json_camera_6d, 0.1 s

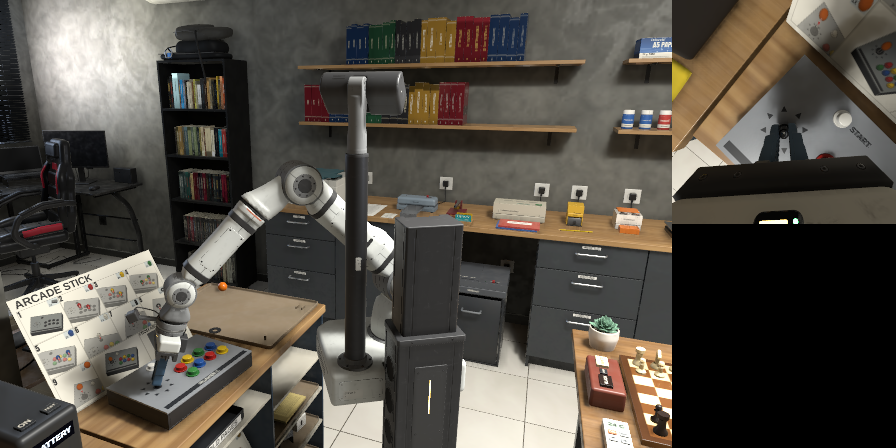R -424 364 1159, -29 95 14, -37 -25 90, 12. Base. Camera 1533, 0 -96 -27
{"arm": {"position": [-0.424, 0.364, 1.159], "rotation": [-0.883, -0.207, -0.422, -0.371, -0.246, 0.896], "gripper": 0.012}, "base": [0.000, 0.000, 0.000]}

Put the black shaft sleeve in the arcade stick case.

{"arm": {"position": [-0.424, 0.365, 1.160], "rotation": [-0.883, -0.207, -0.422, -0.370, -0.245, 0.896], "gripper": 0.000}, "base": [0.000, 0.000, 0.000]}
